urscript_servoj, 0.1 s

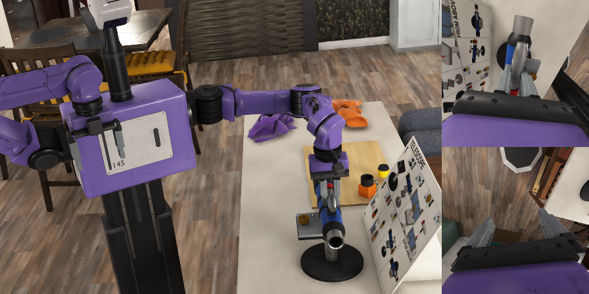R joints 151 45 71 116 -1 -118 107, 333 -132 452, 0 0 -100, 0 100 0, 94. L joints 77 70 113 97 -49 -127 -135, 503 394 246, 0 1 -100, -44 -90 -1, 21. Torso joints 813. Base. Camera 1678 -303 1064, -85 30 -43, 38 92 -12
servoj([2.6403, 0.7777, 1.2460, 2.0303, -0.0167, -2.0673, 1.8704]) # right
rq_move(0) # right
servoj([1.3501, 1.2196, 1.9636, 1.6939, -0.8540, -2.2088, -2.3630]) # left
rq_move(199) # left
set_torso([0.813])
set_base([0.000, 0.000, 0.0000])

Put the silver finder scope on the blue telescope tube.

servoj([2.6393, 0.7765, 1.2458, 2.0290, -0.0172, -2.0672, 1.8698]) # right
servoj([1.3481, 1.2155, 1.9634, 1.6883, -0.8583, -2.2061, -2.3665]) # left
rq_move(156) # left
set_base([0.000, 0.000, 0.0005])
